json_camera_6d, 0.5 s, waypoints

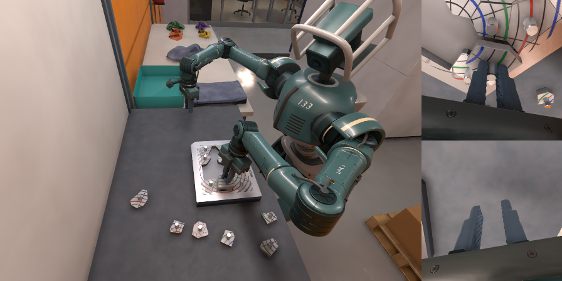R -104 -153 999, -7 74 67, -49 -60 62, 26. L 58 137 765, -24 80 54, 59 57 -57, 13. Base. Camera 693, 6 -74 -68
{"right": {"position": [-0.104, -0.153, 0.999], "rotation": [-0.866, 0.287, -0.408, -0.495, -0.604, 0.625], "gripper": 0.026}, "left": {"position": [0.058, 0.137, 0.765], "rotation": [0.769, -0.182, 0.613, 0.591, 0.569, -0.572], "gripper": 0.013}, "base": [0.000, 0.000, 0.000]}

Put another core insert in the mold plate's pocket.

{"right": {"position": [-0.104, -0.153, 1.000], "rotation": [-0.866, 0.287, -0.408, -0.495, -0.604, 0.625], "gripper": 0.026}, "left": {"position": [0.054, 0.143, 0.771], "rotation": [0.768, -0.181, 0.614, 0.591, 0.568, -0.572], "gripper": 0.000}, "base": [0.000, 0.000, 0.000]}
